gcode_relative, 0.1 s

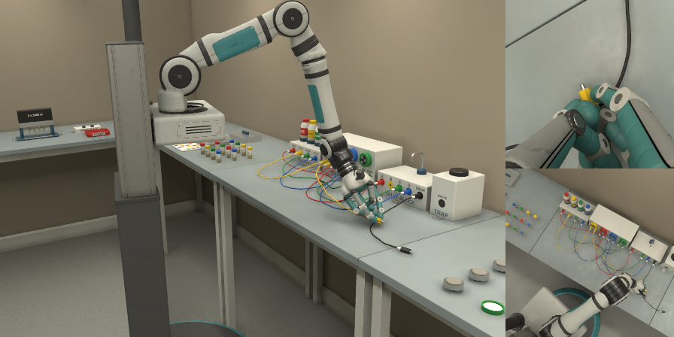R 582 -233 27, 28 -58 -76, -34 68 -65, 17, tips 0 30 94, 13 -4 149, -2 -7 133, 7 -12 113, -14 -4 150. Base. Camera -125 -1477 578, 25 93 -27, 96 -27 -3

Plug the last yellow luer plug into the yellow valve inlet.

G91 G1 X0.0 Y0.0 Z0.0 A0.0 B0.0 C0.0 S18.1
